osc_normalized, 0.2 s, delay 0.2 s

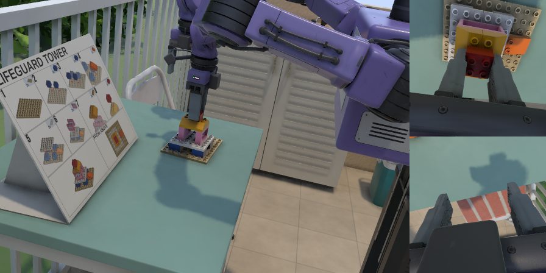R 559 -230 158, 0 0 -100, 100 -4 0, 74. L 464 -58 107, 0 0 -100, -4 -100 0, 31. Base. Camera 221 988 515, 18 -90 -40, -96 -26 14

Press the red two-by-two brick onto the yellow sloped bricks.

[0.000, 0.000, 0.000, 0.000, 0.000, 0.000, -0.57, 0.000, 0.000, 0.000, 0.000, 0.000, 0.000, 0.03, 0.000, 0.000, 0.000]
